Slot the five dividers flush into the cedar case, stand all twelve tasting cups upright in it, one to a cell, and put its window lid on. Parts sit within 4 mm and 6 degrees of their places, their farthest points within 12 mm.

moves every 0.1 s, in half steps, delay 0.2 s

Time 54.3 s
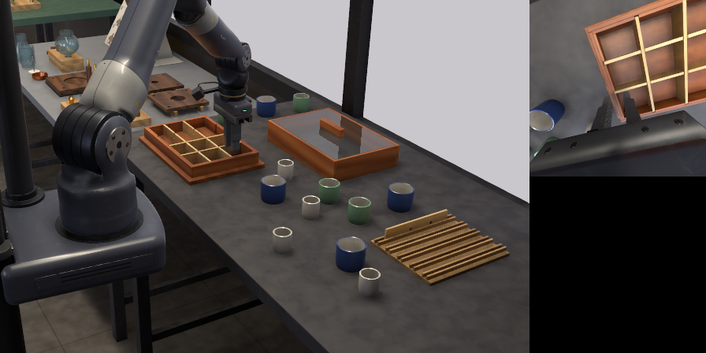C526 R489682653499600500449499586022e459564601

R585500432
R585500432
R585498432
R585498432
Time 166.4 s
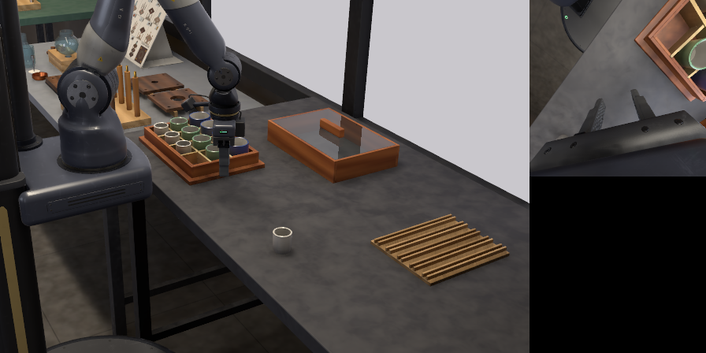C526 R484679612500600501499499600049e444546616

R556502406498498499500
R556500406
R554500405498498499500
R553500407
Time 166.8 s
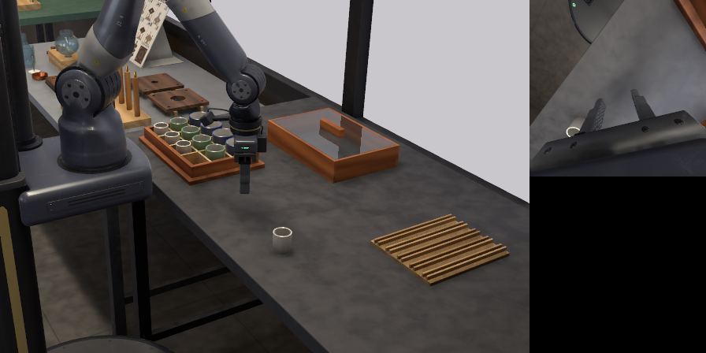C526 R496679592500600501498499600049e451551606

R553502409498498499500
R551500413
R542502424
R529506449
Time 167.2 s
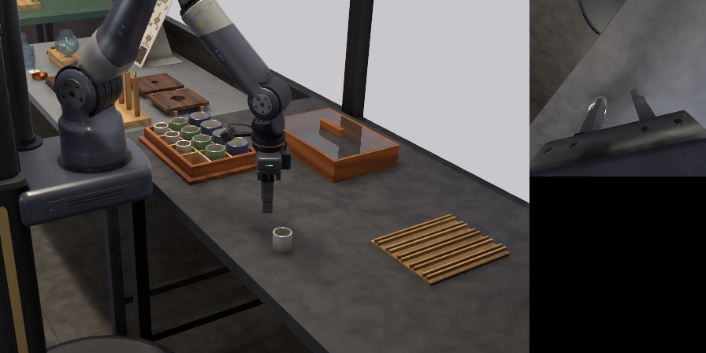C526 R508679572500600501496499600049e458557596

R515508474
R506504490
hold
hold
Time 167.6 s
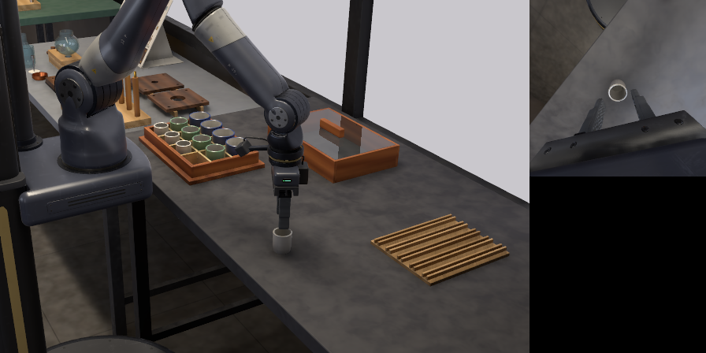C526 R512680564500600500497500600049e461561592

R499500502
hold
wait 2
R499512504
R497528507500498500500
